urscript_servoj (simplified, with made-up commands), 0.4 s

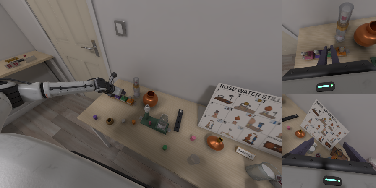R joints -26 34 76 132 -101 87 -43, 335 -514 1056, 83 1 -55, 28 -87 41, 128. L joints 63 64 -86 101 43 -42 -129, 585 330 830, 63 -7 -77, -10 -99 0, 14. Torso joints 370. Base. Head 20 46. Camera 145 27 1341, 66 23 -71, 33 -94 0
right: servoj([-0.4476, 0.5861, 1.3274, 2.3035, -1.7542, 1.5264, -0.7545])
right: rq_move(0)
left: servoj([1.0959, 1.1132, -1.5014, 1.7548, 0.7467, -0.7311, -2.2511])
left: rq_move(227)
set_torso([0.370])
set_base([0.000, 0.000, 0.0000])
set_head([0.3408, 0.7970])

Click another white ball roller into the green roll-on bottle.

right: servoj([-0.4474, 0.5870, 1.3284, 2.3034, -1.7534, 1.5272, -0.7538])
left: servoj([1.1067, 1.1126, -1.5026, 1.7532, 0.7742, -0.7409, -2.2687])
left: rq_move(197)
set_base([0.000, 0.000, -0.0003])
